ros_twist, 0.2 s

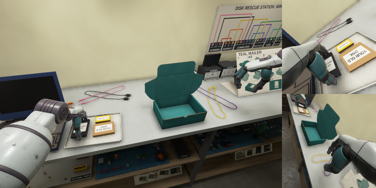R 702 -302 206, 0 0 -100, 76 66 0, 44, tips 21 26 153, 30 90 154, 6 90 154. L 787 539 31, 0 0 -100, -100 6 0, 107, tips 21 3 153, 30 -124 155, 5 -124 154. Base. Camera 249 325 586, 80 -16 -58, -21 -98 -2

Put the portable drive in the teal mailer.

right_twist: {linear: {x: 0.000, y: 0.000, z: 0.000}, angular: {x: 0.00, y: 0.00, z: 0.00}}
right_gripper: {position: 0.043}
right_thumb: {thumb_x: 0.000, thumb_y: 0.000, thumb_z: 0.000}
right_index: {index_x: 0.000, index_y: 0.000, index_z: 0.000}
right_middle: {middle_x: 0.000, middle_y: 0.000, middle_z: 0.000}
left_twist: {linear: {x: 0.001, y: -0.021, z: 0.176}, angular: {x: 0.00, y: -0.01, z: -0.04}}
left_gripper: {position: 0.092}
left_thumb: {thumb_x: 0.000, thumb_y: 0.000, thumb_z: 0.000}
left_index: {index_x: 0.000, index_y: 0.000, index_z: 0.000}
left_middle: {middle_x: 0.000, middle_y: 0.000, middle_z: 0.000}
cmd_vel: {linear: {x: 0.000, y: 0.000}, angular: {z: 0.00}}
